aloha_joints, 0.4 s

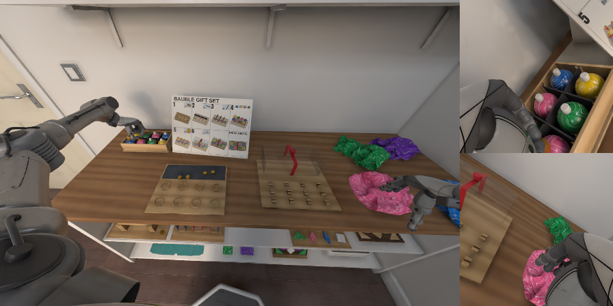R joints 51 108 -59 125 -106 45 -134, 477 -401 959, 0 0 -100, 100 0 0, 104, tips 9 -10 133, 25 112 135, 6 113 135, -11 113 131. L joints 49 73 -47 53 106 -54 -36, 682 675 869, 1 0 -100, -96 29 -1, 0, tips 18 -42 121, 19 -59 123, 7 -47 78, -11 -44 69. Torso joints 669. Base. Head 14 42. Camera 134 19 1375, 72 18 -67, 24 -97 0
[0.856, 1.272, -0.821, 0.922, 1.858, -0.940, -0.632, 0.00, 0.018, -0.042, 0.121, 0.019, -0.059, 0.123, 0.007, -0.047, 0.078, -0.011, -0.044, 0.069, 0.898, 1.877, -1.028, 2.177, -1.854, 0.784, -2.339, 1.00, 0.009, -0.010, 0.133, 0.025, 0.112, 0.135, 0.006, 0.113, 0.135, -0.011, 0.113, 0.131, 0.669, 0.000, 0.000, 0.000, 0.244, 0.733]

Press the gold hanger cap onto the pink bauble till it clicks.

[0.855, 1.269, -0.823, 0.922, 1.854, -0.943, -0.629, 0.00, 0.018, -0.046, 0.120, 0.020, -0.055, 0.121, 0.007, -0.047, 0.075, -0.011, -0.044, 0.067, 0.900, 1.875, -1.026, 2.176, -1.852, 0.788, -2.340, 1.00, 0.009, -0.010, 0.133, 0.025, 0.112, 0.135, 0.007, 0.113, 0.135, -0.011, 0.113, 0.131, 0.669, 0.000, 0.000, 0.000, 0.244, 0.733]
